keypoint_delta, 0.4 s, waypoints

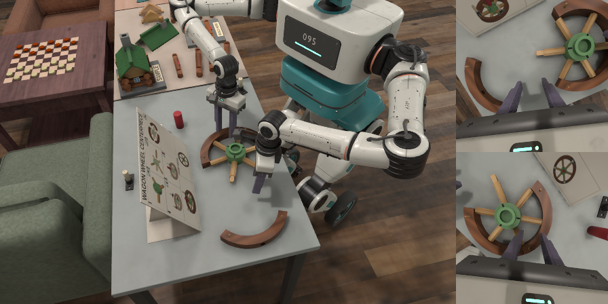R -50 852 811, -6 99 -8, -81 0 58, 45. L 50 852 586, -14 99 1, 9 0 100, 54. Base. Camera 910, -4 77 64, 100 5 0

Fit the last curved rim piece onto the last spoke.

R524495496509497495492498462 L510493414490503486553502495 B500500500
